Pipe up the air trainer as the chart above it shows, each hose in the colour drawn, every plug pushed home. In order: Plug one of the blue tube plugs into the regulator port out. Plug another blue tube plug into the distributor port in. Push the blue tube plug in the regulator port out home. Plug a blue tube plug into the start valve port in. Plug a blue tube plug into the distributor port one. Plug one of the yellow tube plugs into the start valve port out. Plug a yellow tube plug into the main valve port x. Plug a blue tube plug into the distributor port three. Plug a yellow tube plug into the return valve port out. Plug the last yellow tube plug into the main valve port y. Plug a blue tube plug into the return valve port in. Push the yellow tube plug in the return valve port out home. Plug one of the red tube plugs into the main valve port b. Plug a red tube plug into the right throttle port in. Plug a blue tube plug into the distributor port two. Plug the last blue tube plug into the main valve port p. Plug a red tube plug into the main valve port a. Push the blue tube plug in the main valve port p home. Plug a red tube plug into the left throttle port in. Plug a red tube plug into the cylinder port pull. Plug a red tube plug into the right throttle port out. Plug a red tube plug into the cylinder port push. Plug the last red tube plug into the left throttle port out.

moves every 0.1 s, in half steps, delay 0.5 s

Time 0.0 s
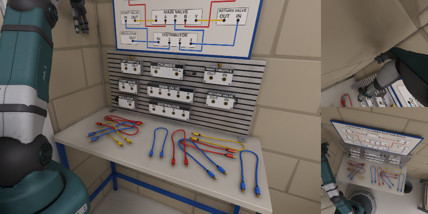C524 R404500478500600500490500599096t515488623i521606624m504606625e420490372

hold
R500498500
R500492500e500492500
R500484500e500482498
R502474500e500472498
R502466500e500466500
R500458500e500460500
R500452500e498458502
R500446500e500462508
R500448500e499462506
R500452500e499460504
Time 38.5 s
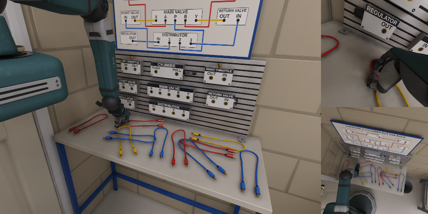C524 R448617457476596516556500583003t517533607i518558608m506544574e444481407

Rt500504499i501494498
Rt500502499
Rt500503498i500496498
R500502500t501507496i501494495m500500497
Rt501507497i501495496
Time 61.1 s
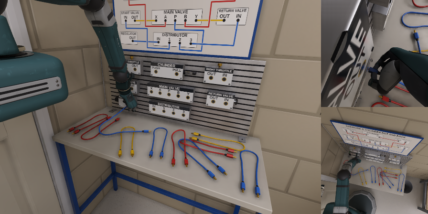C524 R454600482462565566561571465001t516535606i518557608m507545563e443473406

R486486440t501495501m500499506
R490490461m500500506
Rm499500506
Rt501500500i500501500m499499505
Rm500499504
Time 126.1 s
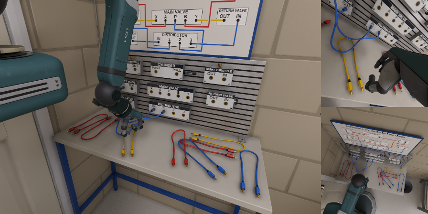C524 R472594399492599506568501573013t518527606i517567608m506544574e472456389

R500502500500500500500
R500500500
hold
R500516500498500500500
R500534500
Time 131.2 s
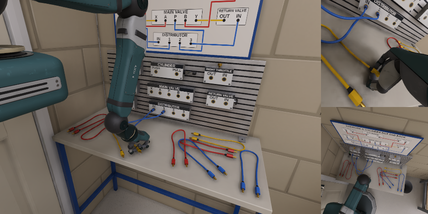C524 R477618402487598514578501562005t517532606i518561608m506543574e476481392

Ri503483490m500500497
Rt503519490m500500497
Rm500500497
Ri504483490m500500497
hold
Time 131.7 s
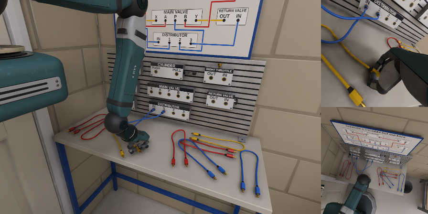C524 R477618402487598514578501562001t517534605i519558606m506543572e476481392

R500500500495490495500t503518488m500500497
R500500502489476488500
R500500502486470482500
R500500502486468482500t502518489m500501498
R500500502486468482500
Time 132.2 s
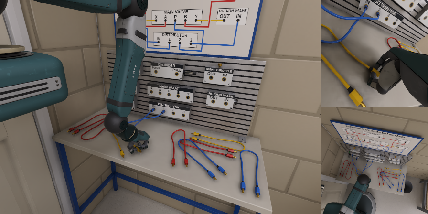C524 R477618402487598514578501562000t518535606i519557607m506543567e476481392

R498500502486468482500
R498500500488468482500
R498500500488468480500
R500502500490468480500
R500502500492468479500
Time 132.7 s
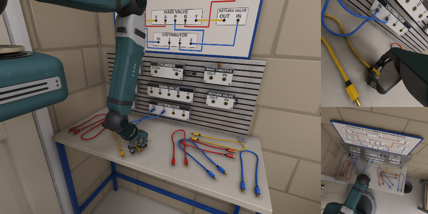C524 R477618402498600502563500578000t518536605i519557607m506544564e475479392

R498502500491468477500
R498502500493468477500
R498502500495470476500
R500502498495470475500
R500502498497470474500
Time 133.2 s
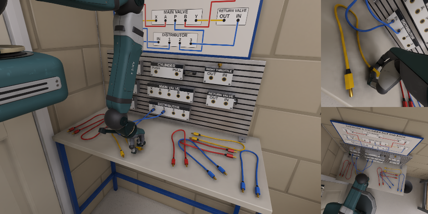C524 R478617402516599494538500593000t518536605i519557607m506544563e473479394

R500504498498472472500
R500504498500474471500
R498502500500474471500
R498496500501480475500
R500484500502486481500
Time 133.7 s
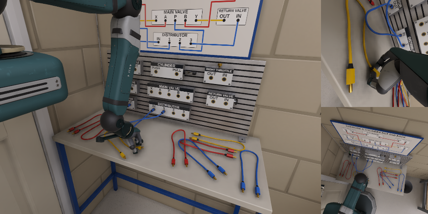C524 R478617402538592496511500599000t518536605i519557607m506544563e471482395

R515464513502494489500
R531446535t501517491i504482488m500501499
R547436554500502498500
R551432563
R529420555496498501500
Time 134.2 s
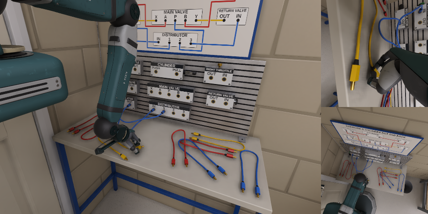C524 R479616403558581507489500599000t518536605i518557607m506544563e470487396

R494410540494492501500
R462404522494486501500
R445404511492484502500
R440406506492482502500t504518490i504482488
R438406506492482502500
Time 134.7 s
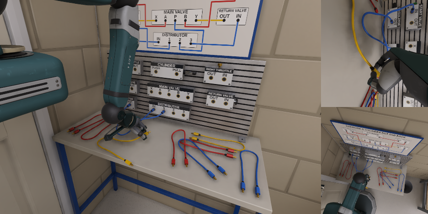C524 R487603413561579507488500599000t517536605i519557607m506545563e470472395

R436408509490480500500
R437410513490478500500
R446426525485476499500
R457450541479472496500t503520488
R473480556476470493500
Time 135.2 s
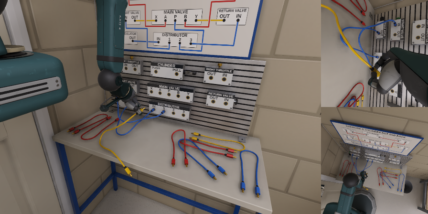C524 R477576419559580510475506597000t517536605i519556607m506545562e456439389

R484502564474472493500
R491518569474472493500
R498526570474472493500
R500532571474472493500
R502532571474472493500
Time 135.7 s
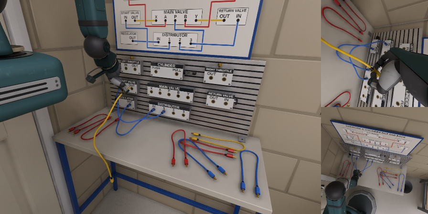C524 R464557425559580512455520587000t517536606i519556607m506545562e442421379

R500532571474472493500
R500532571476470494500
R500534573476470494500
R500534573477472496500
R493528569483476497500
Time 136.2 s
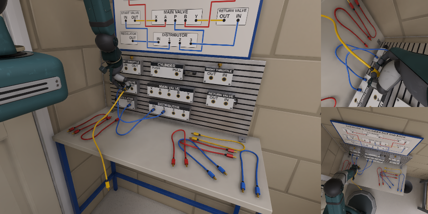C524 R463563443562578508438542566000t517536606i519556607m506545562e441430387

R483522560491482498500
R478520553498488498500
R479518549500492500500
R484512534502494500500
hold
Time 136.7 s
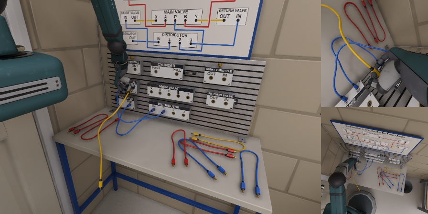C524 R464572462563577508426557537000t517536606i519556607m506545562e441446398

hold
hold
hold
hold
hold
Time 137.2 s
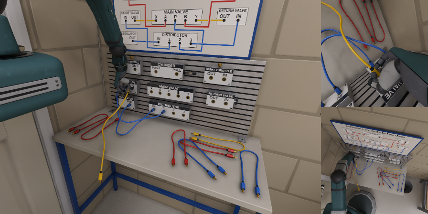C524 R460577474563577512424558528000t517536606i519556607m506545562e439455402

hold
hold
hold
hold
hold
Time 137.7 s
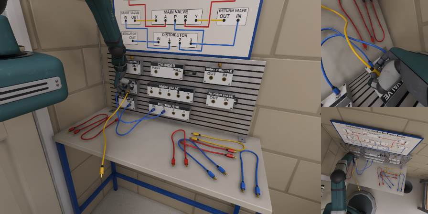C524 R460576474563576512424558529000t517536606i519556607m506545562e439455402

hold
hold
hold
hold
hold
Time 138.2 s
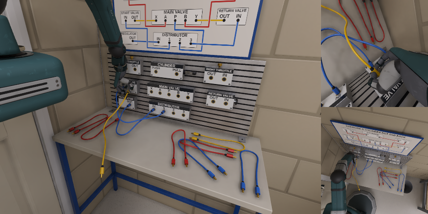C524 R460576474563577512424558529000t517536606i519556607m506545562e439455402

hold
hold
hold
hold
hold
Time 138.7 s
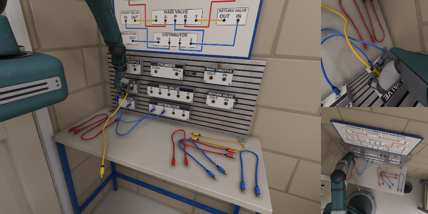C524 R460576474563577512424558529000t517536606i519556607m506545562e439455402

hold
hold
hold
hold
hold
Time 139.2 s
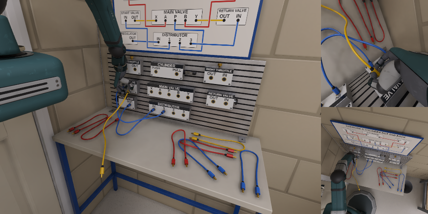C524 R460576474563577512424558529000t517536606i519556607m506545562e439455402

hold
hold
hold
hold
hold
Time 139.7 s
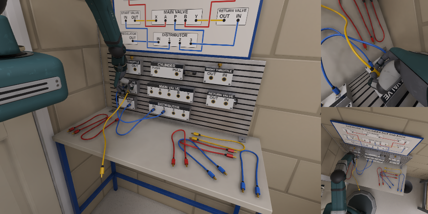C524 R460576474563577512424558529000t517536606i519556607m506545562e439455402

hold
hold
hold
hold
hold
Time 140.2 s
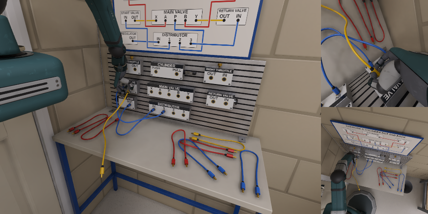C524 R460576474563577512424558529000t517536606i519556607m506545562e439455402

hold
hold
hold
hold
hold
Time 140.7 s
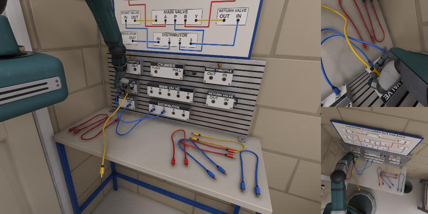C524 R460576474563577512424558529000t517536606i519556607m506545562e439455402

hold
hold
hold
hold
hold
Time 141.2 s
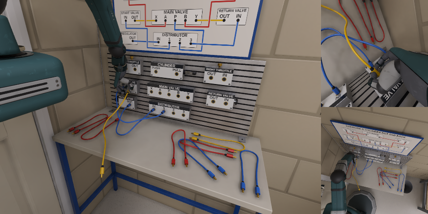C524 R460576474563577512424558529000t517536606i519556607m506545562e439455402

hold
hold
hold
hold
hold
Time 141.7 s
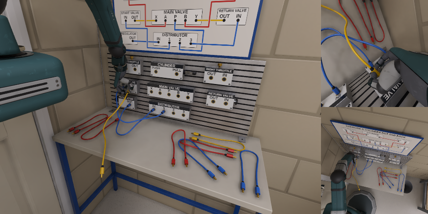C524 R460576474563577512424558529000t517536606i519556607m506545562e439455402

hold
hold
hold
hold
hold
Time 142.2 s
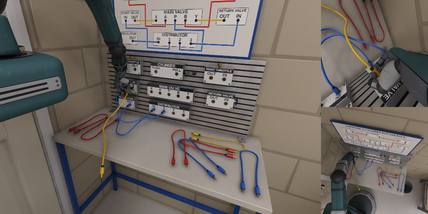C524 R460576474563577512424558529000t517536606i519556607m506545562e439455402

hold
hold
hold
hold
hold
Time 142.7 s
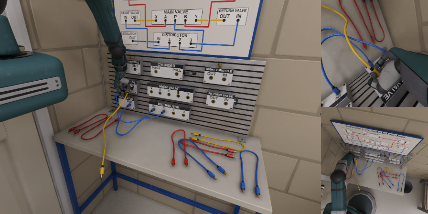C524 R460576474563577512424558529000t517536606i519556607m506545562e439455402

hold
hold
hold
hold
hold
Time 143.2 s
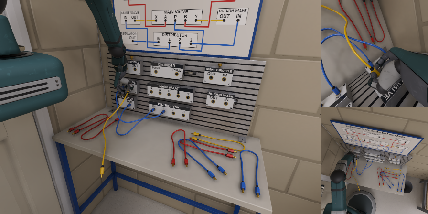C524 R460576474563577512424558529000t517536606i519556607m506545562e439455402

hold
hold
hold
hold
hold
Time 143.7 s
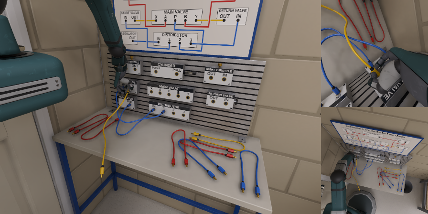C524 R460576474563577512424558529000t517536606i519556607m506545562e439455402

hold
hold
hold
hold
hold
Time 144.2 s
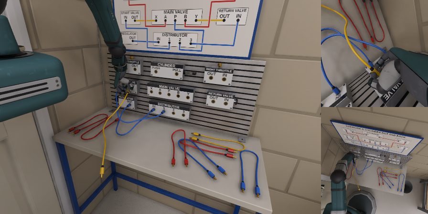C524 R460576474563577512424558529000t517536606i519556607m506545562e439455402

hold
hold
hold
hold
hold
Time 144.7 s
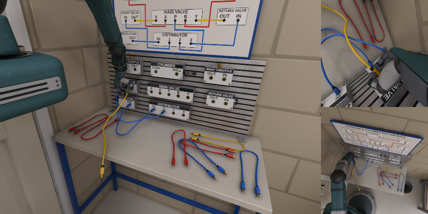C524 R460576474563577512424558529000t517536606i519556607m506545562e439455402

hold
hold
hold
hold
hold
